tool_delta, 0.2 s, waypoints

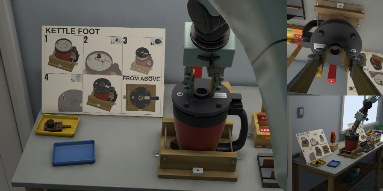R 154 744 1043, 3 91 41, -100 0 7, 44. Camera 1007, -1 59 80, 100 1 0

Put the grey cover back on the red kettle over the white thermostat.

R503499506500500500490
